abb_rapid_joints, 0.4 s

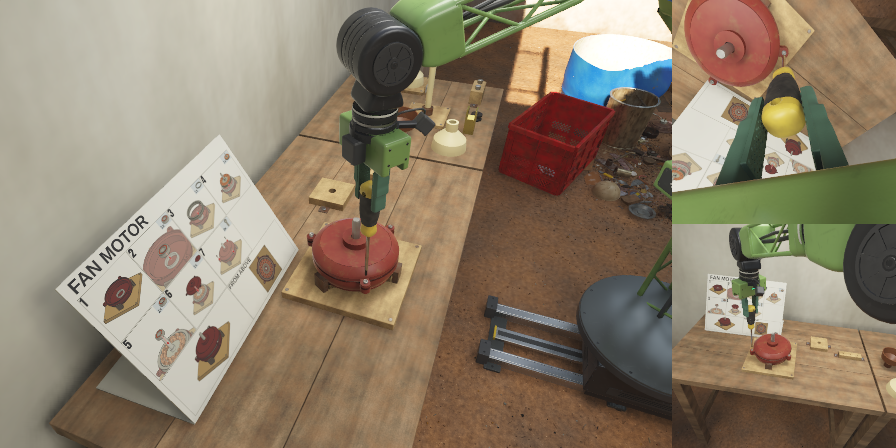R joints -8 48 58 0 73 167, 1050 132 261, 0 0 -100, -36 93 0, 32. Torso joints 580. Base. Camera 1228 705 728, -16 -74 -65, -98 21 0
MoveAbsJ [-7.5,48.0,58.3,0.2,73.5,166.6], vmax, fine, tool0;
g_MoveTo 32.0;
Set_torso [580.3];
Set_base [0.0,0.0,0.0];

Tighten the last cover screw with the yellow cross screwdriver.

MoveAbsJ [-6.8,48.0,56.6,0.0,74.8,138.6], vmax, fine, tool0;
g_MoveTo 0.0;
Set_base [0.0,0.1,0.0];
